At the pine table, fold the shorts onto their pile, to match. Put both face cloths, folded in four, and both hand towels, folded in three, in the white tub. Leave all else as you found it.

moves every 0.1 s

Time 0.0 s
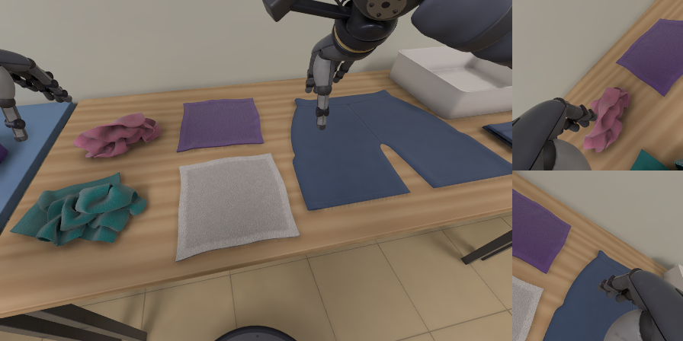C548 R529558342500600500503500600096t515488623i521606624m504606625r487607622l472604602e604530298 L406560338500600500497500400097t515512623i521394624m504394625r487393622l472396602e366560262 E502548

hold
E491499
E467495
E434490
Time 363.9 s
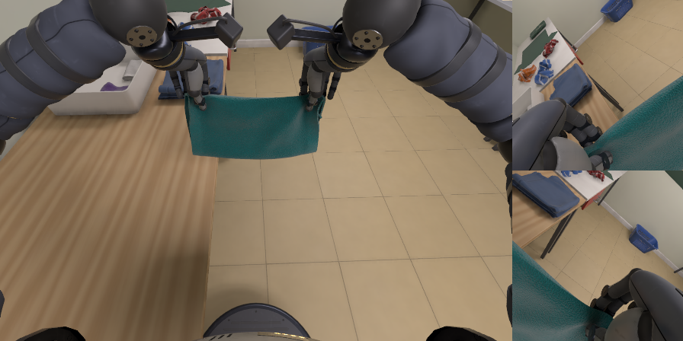C553 R528572347500600501492499600002t515541623i523558626m504558625r487552622l472553609e602558306 L473572347500600500493500400004t520458623i521439626m504442625r487446622l473444609e399556306 E500553

Ll500501500 B522500500
B526500500
B530500500
B534500500
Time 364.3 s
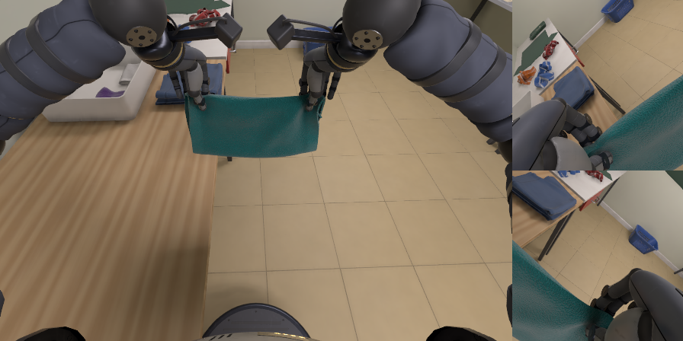C553 R528572347500600501492499600002t515541623i523558626m504558625r487552622l472553609e602558306 L473572347500600500493500400004t520458623i521439626m504442625r487447622l473445609e399556306 E500553

B538500500
B542500500
B546500500
B550500499
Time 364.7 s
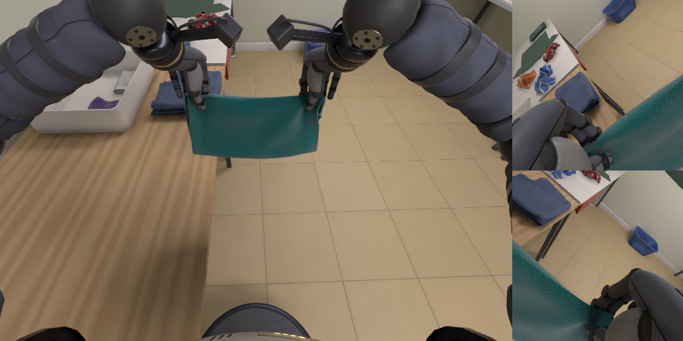C553 R528572347500600501492499600002t515541623i523558626m504558625r487552622l472553609e602558306 L473572347500600500493499400004t520458623i521439626m504442625r487447622l473445609e399556306 E500553

B554500499
B557500499
B559500500
B562500500
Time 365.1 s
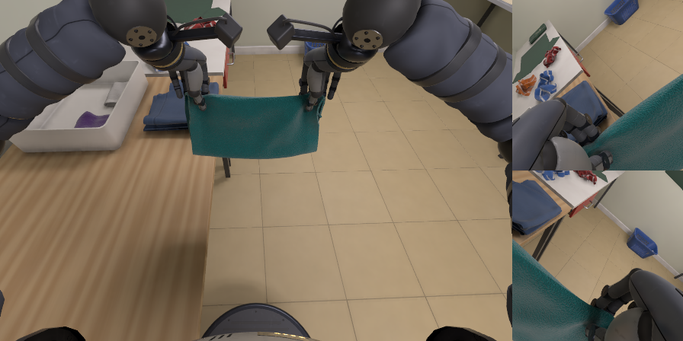C553 R528572347500600501492499600002t515541623i523558626m504558625r487552622l472553609e602558306 L473572347500600499493499400004t520458623i521439626m504442625r487447622l473445609e399556305 E500553

B564500500
B567500499
B569500499
B571500500
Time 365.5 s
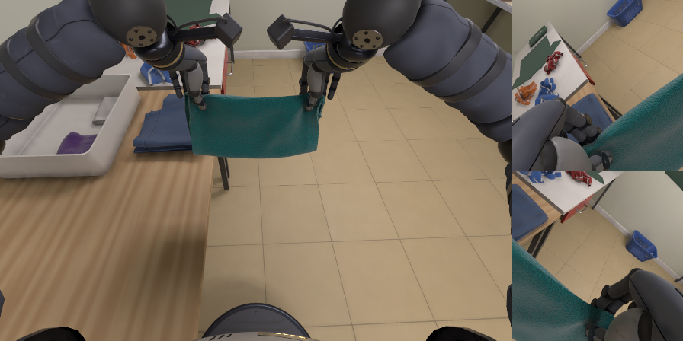C553 R528572347500600501492499600002t515541623i523558626m504558625r487552622l472553609e602558310 L473572347500600500493499400004t520458623i521439626m504442625r487447622l473445609e399556310 E500553

B572500500
B573500499
B574500499
B575500500
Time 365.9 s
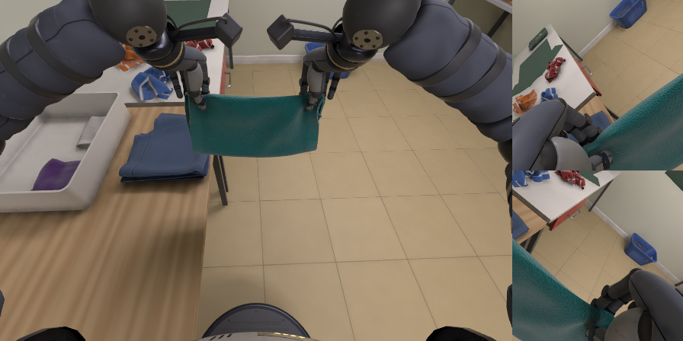C553 R528572347500600501492499600002t515541623i523558626m504558625r487552622l472553609e602558306 L473572347500600499493499400004t520458623i521439626m504442625r487447622l473445609e399556306 E500553

B575500500
B575500499
B575500499
R500500499 B574500499
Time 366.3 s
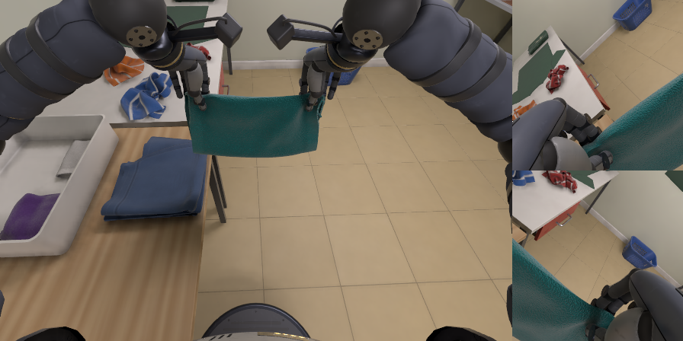C553 R528572347500600501492499600002t515541623i523558626m504558625r487552622l472553609e602558306 L473572347500600499493499400004t520458623i521439626m504442625r487447622l473445609e399556305 E500553

B573500500
B572500500
B571500500
B569500499
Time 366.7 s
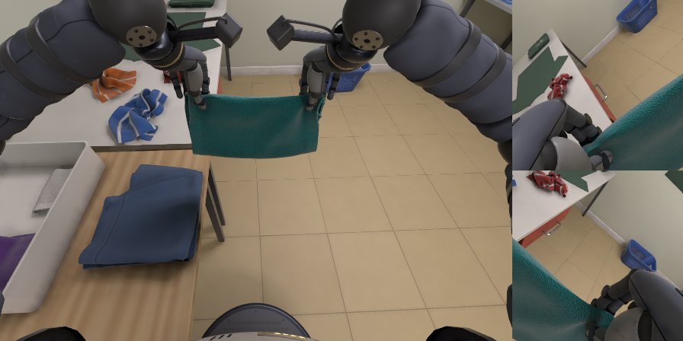C553 R528572347500600501492499600002t515541623i523558626m504558625r487552622l472553609e602558306 L473572347500600499493499400004t520458623i521439626m504442625r487447622l473445609e399556305 E500553

B567500499
B565500499
B563500500
B560500500
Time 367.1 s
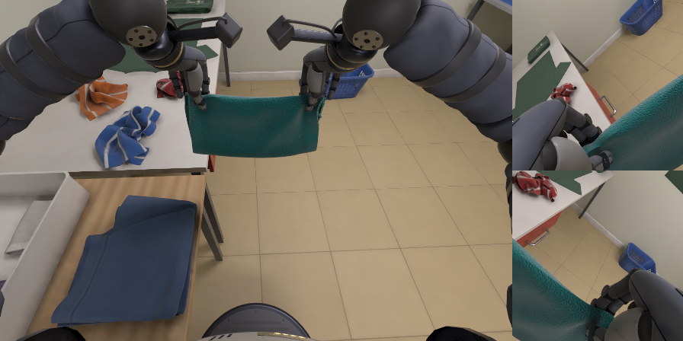C553 R528572347500600501492499600002t515541623i523558626m504558625r487552622l472553609e602558306 L473572347500600499493499400004t520458623i521439626m504442625r487447622l473445609e399556305 E500553

B557500500
B554500500
B550500500
B547500499
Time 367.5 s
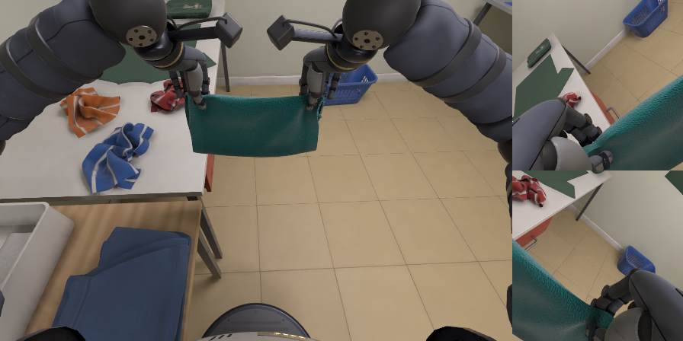C553 R528572347500600501492499600002t515541623i523558626m504558625r487552622l472553609e602558305 L473572347500600499493499400004t520458623i521439626m504442625r487447622l473445609e399555305 E500553

B543500499
B539500500
B535500500
B531500500
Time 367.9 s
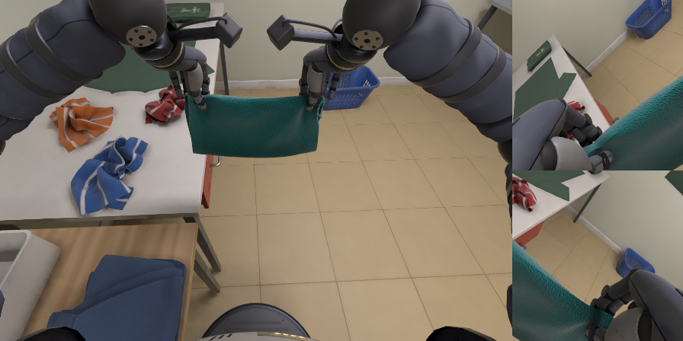C553 R528572347500600501492499600002t515541623i523558626m504558625r487552622l472553609e602558307 L473572347500600499493499400004t520458623i521439626m504442625r487447622l473445609e399555307 E500553

B527500500
B522500500
B517500500
B513500500
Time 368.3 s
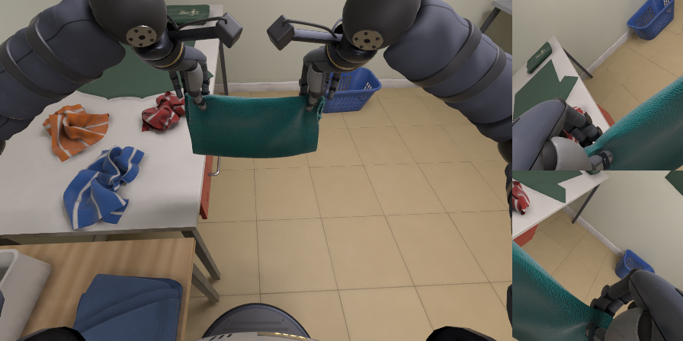C553 R528572347500600501492499600002t515541623i523558626m504558625r487552622l472553609e602558305 L473572347500600499493499400004t520458623i521439626m504442625r487447622l473445609e399555305 E500553

B509500500
hold
B500500502
B500500508
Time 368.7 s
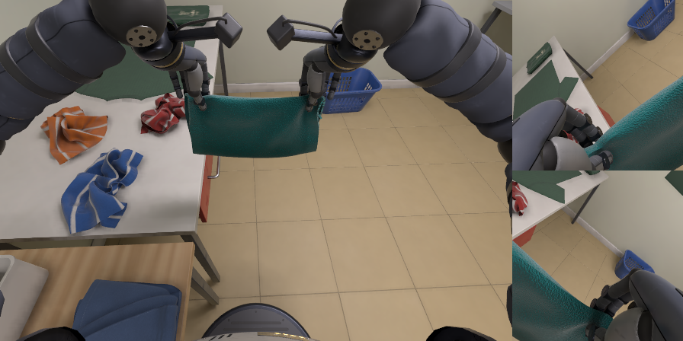C553 R528572347500600501492499600002t515541623i523558626m504558625r487552622l472553609e602558305 L473572347500600499493499400004t520458623i521439626m504442625r487447622l473445609e399555305 E500553

B500500516
B500500523
R498500501 B500500529
B500500536
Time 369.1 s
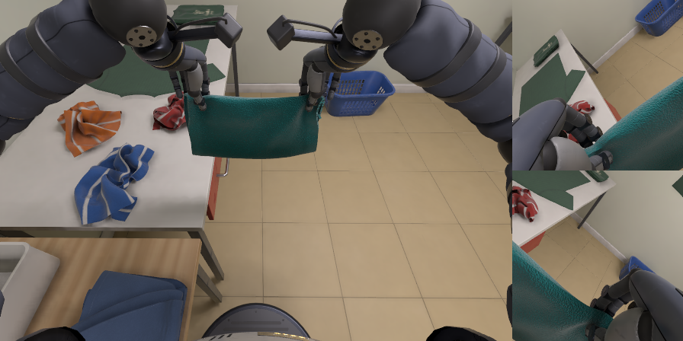C553 R528572347500600501492499600002t515541623i523558626m504558625r487552622l472553609e602558306 L473572347500600499493499400004t520458623i521439626m504442625r487447622l473445609e399556305 E500553

L499499499 B500500542
B500500547
Li499520493 B500500553
R499500500 L499500500 B500500559
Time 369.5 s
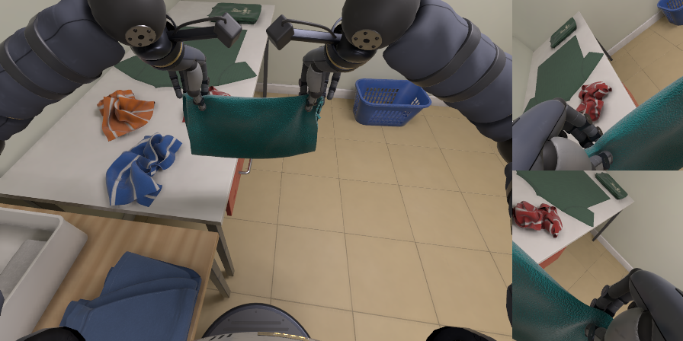C553 R528572347500600501493499600002t516541623i523558626m504558625r487552622l472553609e602558306 L473572347500600499493499400004t519458623i520439626m504441625r487447622l473445609e399555305 E500553

B500500563
Lt500474487m501508497r500501500 B500500567
R499499500500499500500 L499500499 B500500571
Li500520492 B500500575
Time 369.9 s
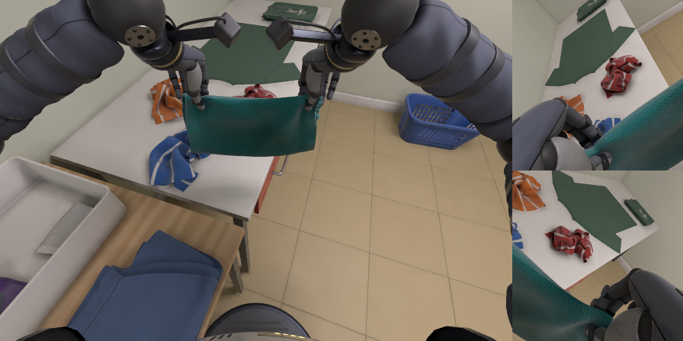C553 R528572347500600501492499600002t516541623i523558626m504558625r487552622l472553609e600558309 L473572347500600499493499400004t519459623i520439626m504442625r487447622l473445609e396556302 E500553

B500500578
B500500581
B500500583
B500500584
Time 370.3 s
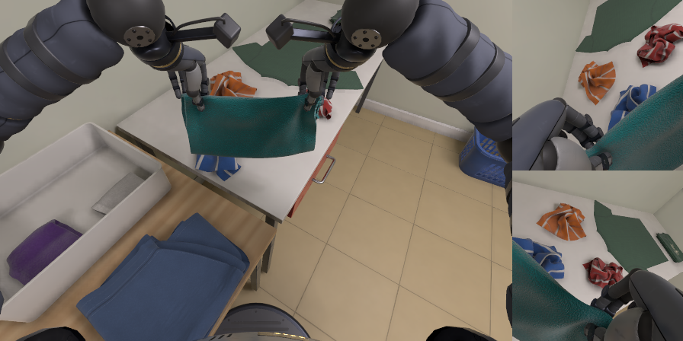C553 R528572347500600501492499600002t517541623i523558626m504558625r487552622l472553609e599558309 L473572347500600499493499400004t519459623i521440626m504441625r487447622l473445609e396556302 E500553

B500500585
R500500499 Lt501473487l500501500 B500500586
B500500585
B500500584
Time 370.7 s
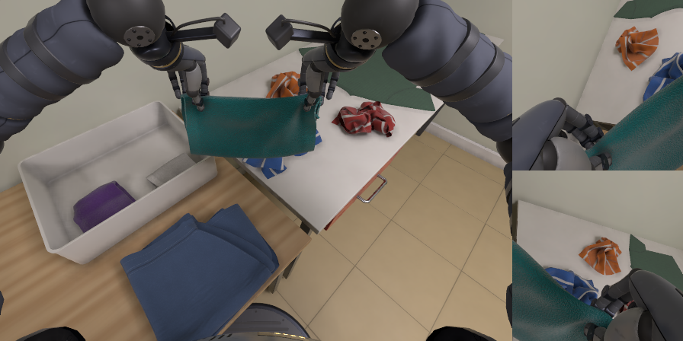C553 R528572347500600501492499600002t517541623i523558626m504558625r487552622l472553609e599558309 L473572347500600499493499400004t518459623i521440626m504441625r487447622l473445609e396556302 E500553

Lm500509496 B500500583
Rr500499500 L500499499 B500500581
B500500578
B500500575
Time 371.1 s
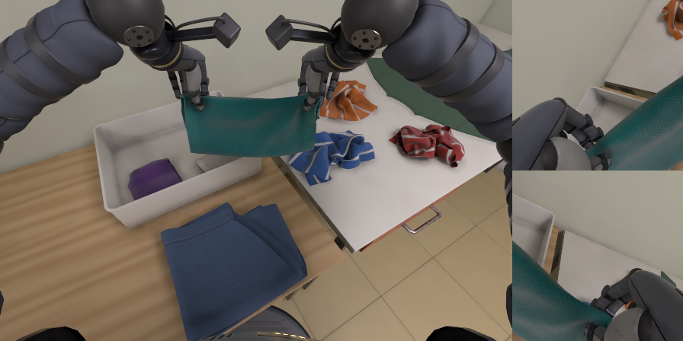C553 R528572347500600501492499600002t518541623i523558626m504557625r487551622l472553609e600558309 L473572347500600499493499400004t517459623i522440626m504441625r487447622l473446609e396556302 E500553

B500500571
B500500567
B500500563
B500500558
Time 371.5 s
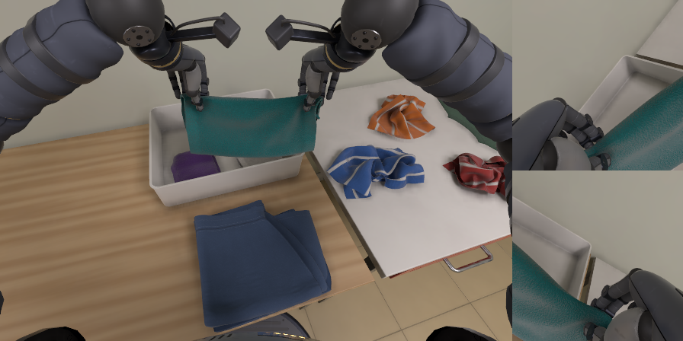C553 R528572347500600501492499600002t518541623i523558626m504557625r487551622l472553609e602558306 L473572347500600499493499400004t516459623i522440626m504441625r487447622l473446609e399556305 E500553

R501499499 B500500552
L501500500 B500500546
B500500541
R501500500 B500500535
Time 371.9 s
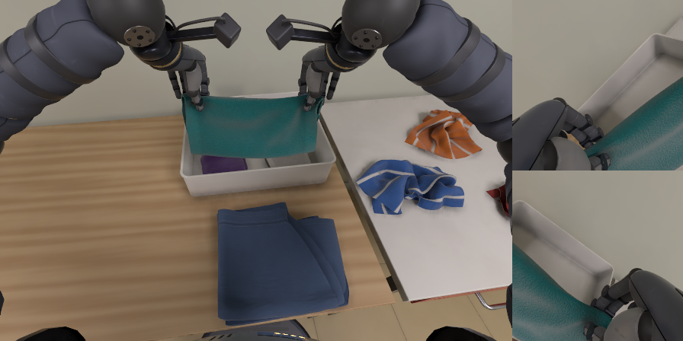C553 R528572347500600501492499600002t518541623i523558626m504557625r487551622l472553609e602558306 L473572347500600499493499400004t516459623i522440626m504441626r487447622l473446609e399556305 E500553

R501500500 B500500528
B500500521
B500500514
R502500499 L502499500 B500500508
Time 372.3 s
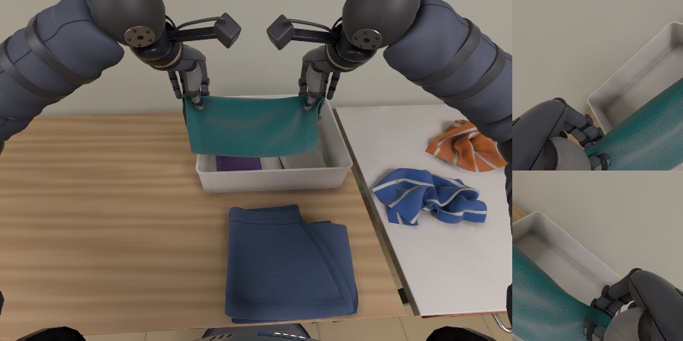C553 R528572347500600501492499600002t519541623i523558626m504557625r487551622l472553609e602558306 L473572347500600499493499400004t516459623i522440626m504441626r487447622l473446609e399556305 E500553

hold
hold
hold
R500500500500501500500
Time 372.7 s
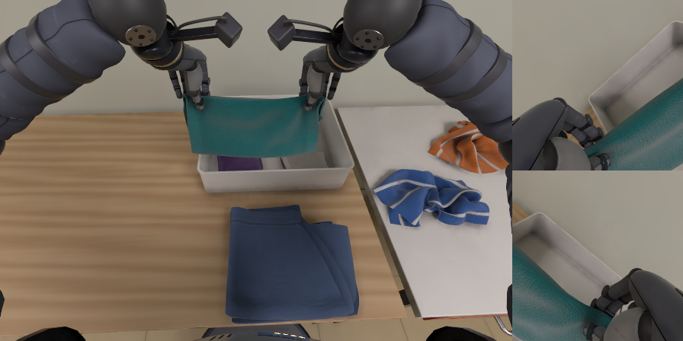C553 R528572347500600501492499600002t519541623i523558626m504557625r487551622l472553609e602558306 L473572347500600499493499400004t516459623i522440626m504441626r487447622l473446609e399555305 E500553

hold
R500499500500500500500
R500499500
hold
hold
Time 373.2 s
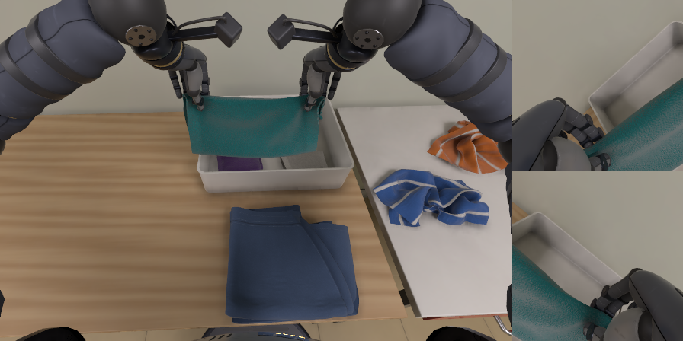C553 R528572347500600501492499600002t519541623i523558626m504557625r487551622l472553609e602558306 L473572347500600499493499400004t516459623i522440626m504441626r487447622l473446609e399555305 E500553

hold
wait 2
R501500507 L501500506501500500500
R502500514501500500500 L502500513
R504500522502500500500 L504500521502500500500
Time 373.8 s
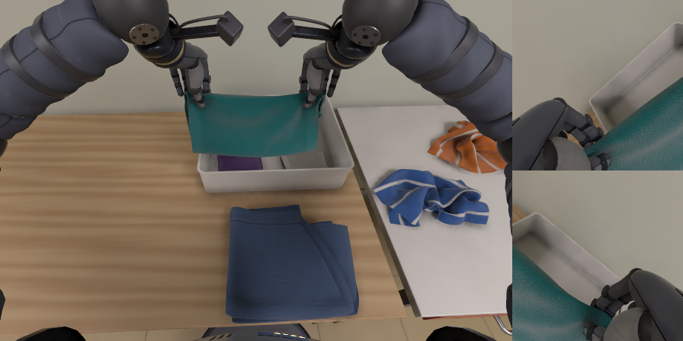C553 R529572350500600501492499600002t519541623i523558626m504557625r487551622l472553609e602558306 L473572350500600500493500400004t516459623i522440626m504441626r487447622l473446609e400556306 E500553

R505501527503499500500 L505500526503499500500
R505501529503499500500 L505501527503499500500
R504501529503499500500 L504501527503500500500
R504501528503499500500 L504501527503500500500
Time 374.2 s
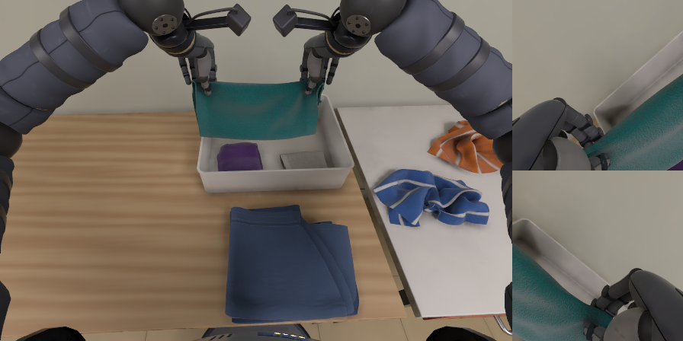C553 R530572360500600504491496600002t519541623i523558626m504557625r487551622l472553609e601558306 L475572360500600503493503400004t516459623i522440626m504441626r487447622l473446609e404556308 E500553

R504501528503500500500 L504501527503499500500
R505501528503500500500 L505501527504499500500
R505502528503499500500 L504501527
R504502528503499500500 L504502526503500500500
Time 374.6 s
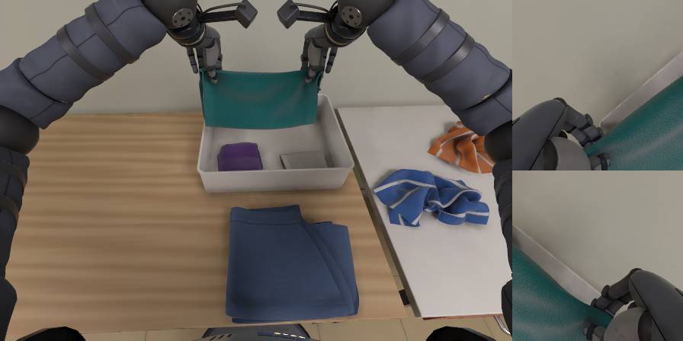C553 R532573375500600509490492599001t519541623i523558626m504557625r487551622l472553609e599559308 L477573374499600508494508400004t516459623i522440626m504440626r487447622l473446609e409556311 E500553

R504502528503500500500e495498503 L504502526504500500500i498520492e510497505
R504502527503500500500 L504502526504499500500
R505501527504499500500 L504501526504499499500
R505502527504499500500 L505502526
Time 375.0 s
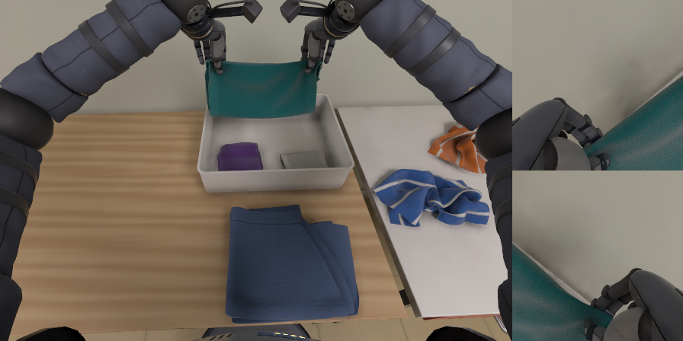C553 R534574385500599512490488599001t519542623i523558626m504557625r487551622l472553609e596559309 L479574384499599512495512401004t515459623i520440626m504441626r487447622l473446609e414556313 E500553

R505503527503500500500 L504503527503500500500t504473487
R504504528503500500500 L504504529504500500500
R505505530504500500500 L505505529504500500500
R505508531505500500500 L505507530504500500500
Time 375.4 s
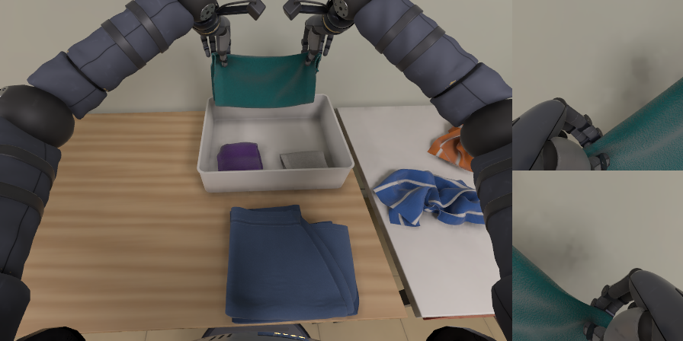C553 R536576400500599517489483598001t519542623i523559626m504557625r487551622l472553609e591559312 L481576398500599517495517402004t515459623i520439626m504440626r487447622l473446609e421556316 E500553

R506510531505500500500 L505509531505499500500
R505511530504500500500 L505512531505499500500
R505512528504500500500 L505513529504500500500
R504513524505500501500 L504514525504500500500e516501502
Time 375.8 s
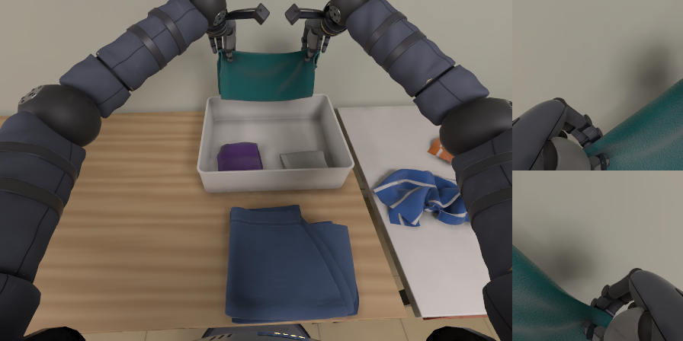C553 R539581413500597522489478597001t519542623i523559626m504557625r487551622l472553609e585561314 L483580411500597522495522403004t515458623i520439626m504440626r487447622l473446609e430557318 E500553

R503514520505500501500 L503515520505500500500
R502516514 L502515513504500500500
R500518509502500500500 L501518509503500500500
R500522506502500500500e499508499 L500522507
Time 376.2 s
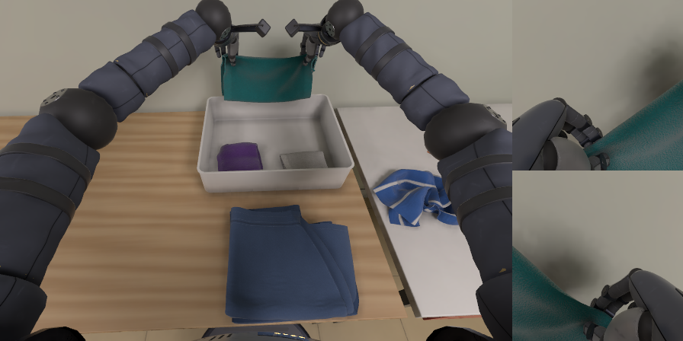C553 R539588420499596527489473596001t519542622i523559626m504557625r487551622l472553609e581564315 L484588418499596527495527404004t515458623i520439626m504440626r487447622l473446609e434560318 E500553

R500526505502500500500 L500526505
R500530505 L500530504501500500500
R499531504501500500500t500525488 L500531504
R499532503 L499532503501500500500
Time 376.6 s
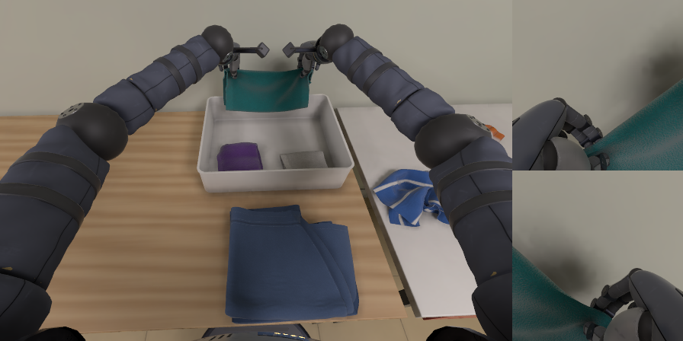C553 R539599422499596528489472595001t519542622i523559626m504557625r487551622l472553609e580569314 L484599420499596528495528404004t515458623i520439626m504440626r487447622l473446609e436566318 E500553

R500531502501500500500 L499532502
R500529499502500500500 L500529500502500500500
R500526496 L501526496
R501524488502500500500 L501524488502500500500e488514495
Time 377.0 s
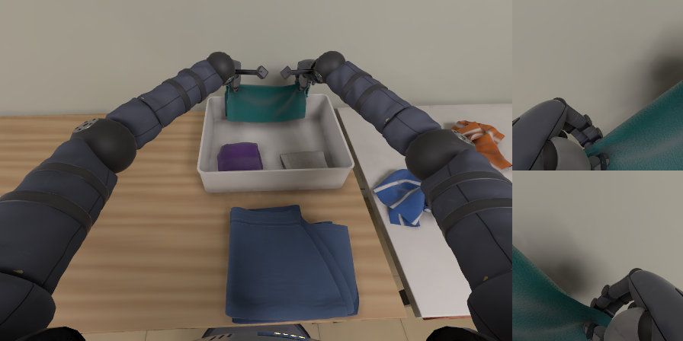C553 R539613422499595530489470595001t519542623i523559626m504557625r487551622l472553609e579576313 L484613421499595530495530405004t515458623i520439626m504440626r487447622l473446609e437573316 E500553

R501522480503500500500e521516488 L501522480503500500500
R501520476503500500500 L500520476503500500500
R501519476503500500500 L501518477503500500500
R501519477504500500500 L501519477504500500500
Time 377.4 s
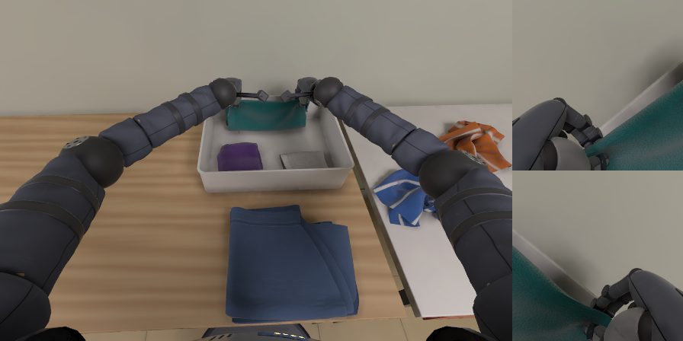C553 R540623413499594534489466593001t519542623i523559626m504557625r487551622l472553609e588583307 L485622412499594534495534406004t515458623i520439626m504440626r487447622l473446609e429580313 E500553

R502518477504500500500 L501519477504500500500
R502518477504500501500 L501519477503499500500
R501518476504500500500 L501518477503500500500
R501519476504500500500 L501518476504500500500
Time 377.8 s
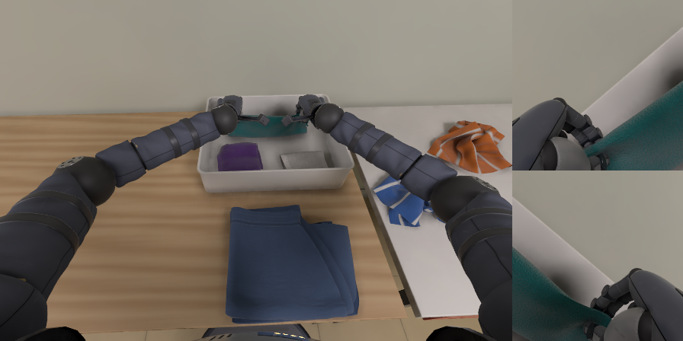C553 R540631403499592540489460591001t519543623i523559626m504557625r487551622l472553609e595592299 L485630402499592539495539408004t515458623i520439626m504440626r487447622l473446609e423588308 E500553

R501518478504500500500 L501518477504500500500e490514489
R501515482503500500500 L501515482503500500500
R501510488502500500500 L501510488503500500500
R500505494 L500505494
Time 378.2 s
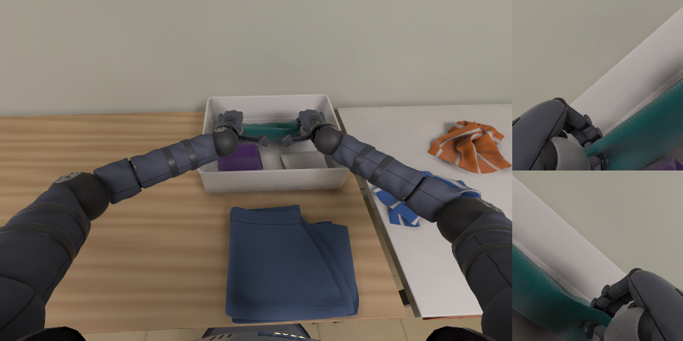C553 R541637396499590544489456589001t519543623i523559626m504557625r487551622l472553609e598598293 L486637394499590544495544411004t515458623i520439626m504440626r487447622l473446609e419593304 E500553

hold
hold
hold
hold
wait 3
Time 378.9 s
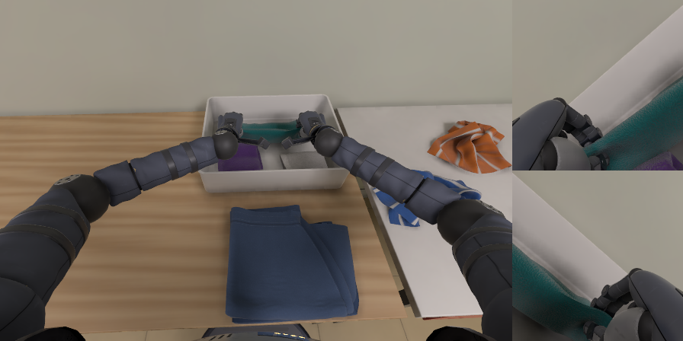C553 R540637395499590544489456589001t519543623i523559626m504557625r487551622l472553609e598598292 L486637394499589545495545411004t515458623i520439626m504440626r487447622l473446609e419594303 E500553

R500502498 L501500498499500500500
R500504495499500500500 L501501495
R501506492498500500500 L500502493498500500500
R501508491497500500500 L499503491497500500500
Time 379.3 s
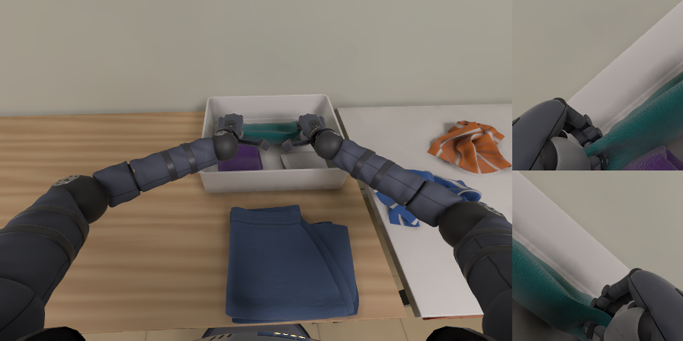C553 R540639394499590543489457590001t519543623i523559626m504557625r487551622l472553609e599599291 L486638392499590543495543410004t515458623i520439626m504440626r487447622l473446609e419594303 E500553

R501509491497500500500 L500502490497500500500
R501508491498500500500e504499498 L501502491497500500500
R501506492498500500500 L500502493
R500504495m500491496 L500501495499500501500
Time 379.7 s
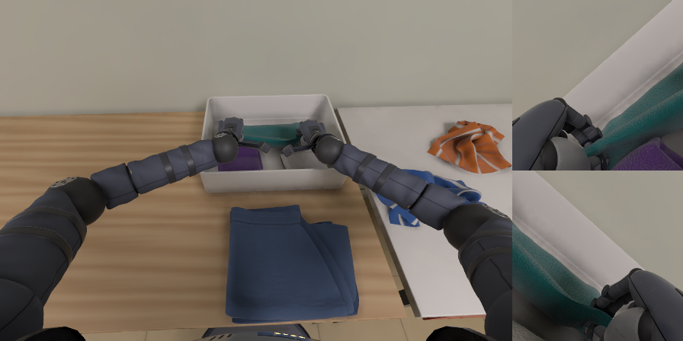C553 R541643390499592539489461591001t519542623i523559626m504557625r487551622l472553609e600598290 L486639388499592539495539408004t515458623i520439626m504440626r487447622l473446609e417594302 E500553

R500502497t499516493i498487495m500495497r500504500l500504500 L500501497t502483492i500515494m501506496r500497500l499496500
Rt497498499i498499498m500504499r500511500l500510500 L500500499499500500500t501501499i501503498m501499499r500493500l499490500
Rt497486502i499507499m500509500r500514500l500513500 Lt500514501i501495499m500494499r500487500l500490500
Rt497483502i499508499m500509500r501509499l500509500 Lt500516501i501494499m500493499r501492499l500492500
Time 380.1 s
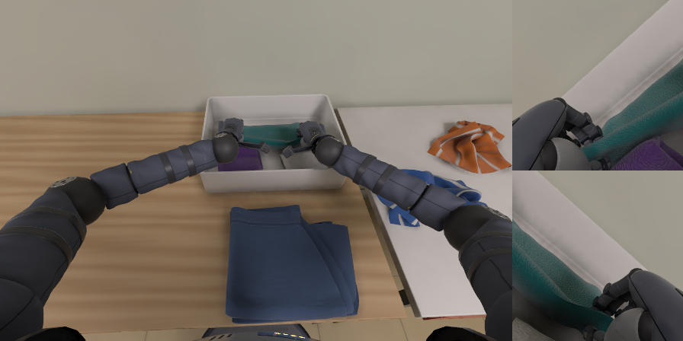C553 R541643389499592539489461591014t516534624i521563625m504564625r487563622l472564609e600599290 L486639388499592538495538408015t515466623i521436625m504436625r487437622l472436609e417594302 E500553

Rt498484501i500508500r500507500l500508500 Lt500515502i500493500m500494500r500492500l501493500
Rt499494500i500503500r500504500 Lt500506500i500497500m500498500r500496500
Rt500499500 Lt500501500
Rt500502500i500499500 Li500501500
Rm500499500 Lt500499500
L500500500
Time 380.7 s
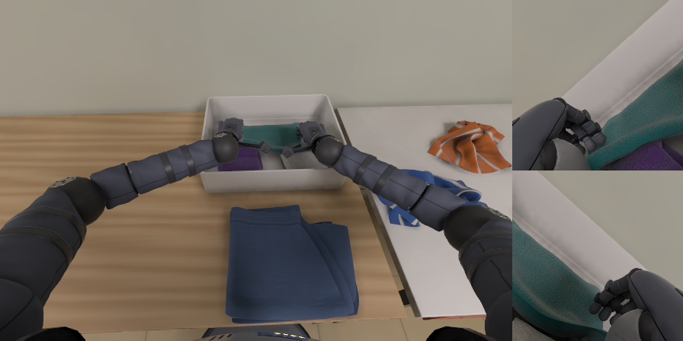C553 R541643389499592539489461591027t515526624i521568625m504567625r487568622l472570609e600599290 L486639388499592538495538408027t515474624i521433625m504432625r487432622l473431609e417594302 E500553

hold
hold
R500498493496500500500 L500499492497500500500
R500496486492500500500t500499500i500501500m500501500r500501500 L501497485494500499500t500501500i500499500m500499500r500499500l500498500
R501488485490500500500 L501490484491500499500e493490504
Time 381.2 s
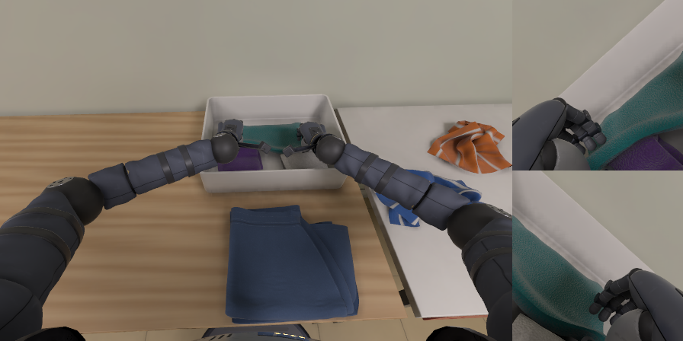C553 R541643387499593536489465593027t515526624i521568625m504567625r487568622l472570609e602597290 L486639385499594535495535407027t515474624i521433625m504432625r487432622l473431609e416594302 E500553

R501480486489500500500t500498500i500502500m500503500r500502500l501502500 L501483486490500500500t500502500i500498500m500498500r500498500l500497500
R501472489490500499500m500502500 L500477489490500500500
R501467492491500499500t500498500i500502500m500503500r500503500l500503500 L499473492491500500500t500502500i500497500m500498500r500497500l500498500
R502464494493500500500t500498500i500502500 L498469493493500500500t500502500i500498500r500498500
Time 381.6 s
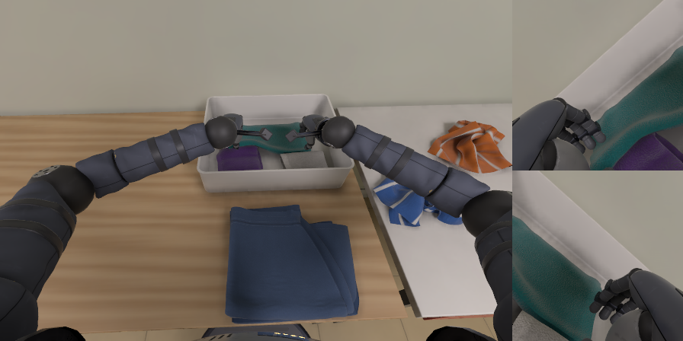C553 R541631381499598520489480597031t515524624i521570625m504570625r487570622l473572609e605590293 L486629379499598521495521402031t515476624i521430625m504430625r487430622l473427609e414587305 E500553

R504464495495500500500t500497500i500503500m500503500r500503500l500503500e507480506 L497467494495500500500t500503500i500497500m500497500r500497500l500498500
R505464495497500500500e507480505 L497467495496500500500
R505465495497500500500t500497500i500502500m500502500r500502500l500503500 L496468495497500500500t500503500i500498500m500497500r500498500l500497500
R506467495496500500500 L495469494497500500500e494482504
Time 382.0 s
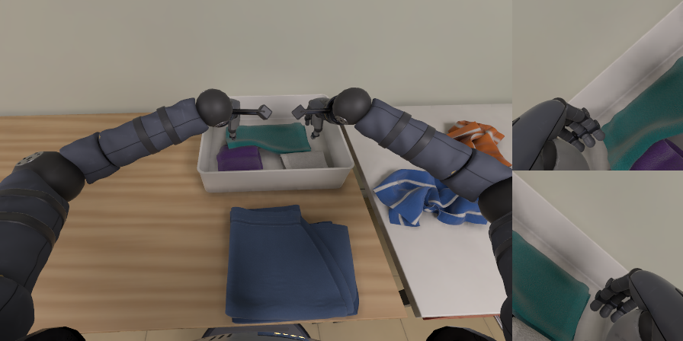C553 R543616378499599514489486598037t515521624i521573625m504573625r487573622l473575609e608582295 L485615376500599515495515401037t515479624i521427625m504427625r487427622l473425609e412581307 E500553

R506469495496500500500t500498500i500502500m500502500r500502500l500502500 L494471494496500500500t500503500i500498500m500498500r500498500l500497500
R505473493497500500500 L493474493i500498500
R504477492498500500500t500497500i500503500m500503500r500503500l500502500 L492478491498500500500t500502500i500497500m500498500r500497500l500498500
R504478490498500500500m500502500 L490479489498500500500
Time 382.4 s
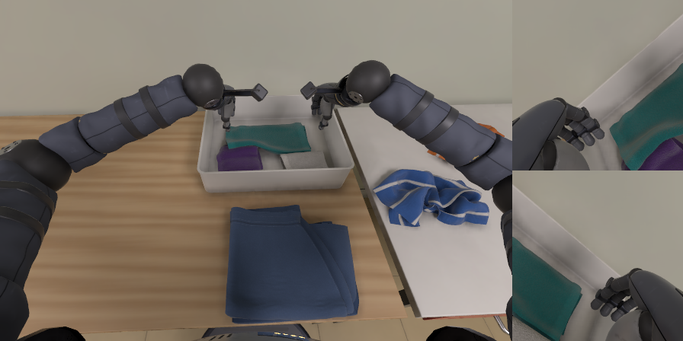C553 R545605376499599510489490599041t515519624i521575625m504575625r487575622l472577609e610576296 L482605374500599511495511401042t515481624i521425625m504425625r487425622l473423609e409575308 E500553

R504479488t501497500i500502500m500502500r500502500l500503500 L487480487t500502500i500498500m500497500r500498500l500498500
R503480485499500500500l500502500 L484481485499500500500l500498500
R503481484499500499500t500498500i500502500m500502500r500502500l500502500 L481482483498500500500t500503500i500498500m500498500r500498500l500497500
R503482482498500499500 L479483481
